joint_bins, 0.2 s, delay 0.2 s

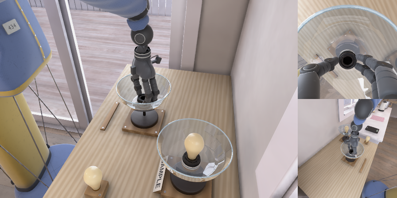R joints 119 30 -126 119 -61 12 -134, 664 -132 148, 0 0 -100, 62 -79 0, 46, tips 0 -35 177, 15 33 178, -15 32 178. Torso joints 725. Base. Camera 743 -850 713, -6 78 -63, 100 7 -1

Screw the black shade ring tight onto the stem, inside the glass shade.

124 131 134 127 123 127 199 47 128 129 128 128 127 127 128 126 127 127 128 128 128
